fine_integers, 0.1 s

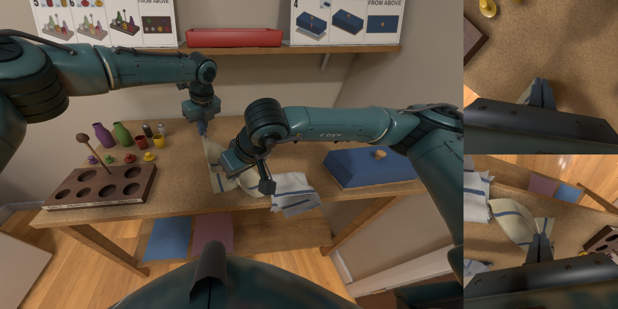R 394 -46 156, 32 18 -93, -47 88 1, 2. L 584 49 179, 18 12 -98, 56 -83 0, 2. Base. Head -6 41. Camera 113 -8 476, 75 -7 -66, -10 -100 0
39368,-4553,15595,-6767,26889,1429,180,58420,4871,17907,-29321,-8965,-3219,187,0,0,0,-989,7220

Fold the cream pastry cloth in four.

39651,-5497,16594,-7938,26413,1759,0,56800,5069,19043,-29134,-9979,-2747,0,-18,3,0,-960,7220
